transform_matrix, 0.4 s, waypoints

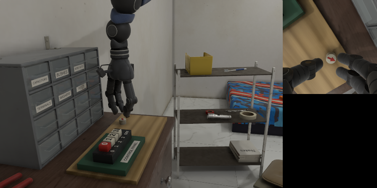R 773 -153 66, 2 -2 -100, 74 -67 2, 26, tips 0 -25 176, 15 24 178, -15 23 178. Base. Camera 555 580 343, 19 -94 -28, -98 -19 -4
matrix: 0.669 0.743 0.016 0.773 0.743 -0.669 -0.015 -0.153 -0.001 0.022 -1.000 0.066; gripper: 0.026; thumb: 0.000 -0.025 0.176; index: 0.015 0.024 0.178; middle: -0.015 0.023 0.178
base: 0.000 0.000 0.000

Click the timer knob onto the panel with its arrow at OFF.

matrix: 0.676 0.737 0.015 0.774 0.737 -0.676 -0.015 -0.154 -0.001 0.021 -1.000 0.040; index: 0.015 0.023 0.178
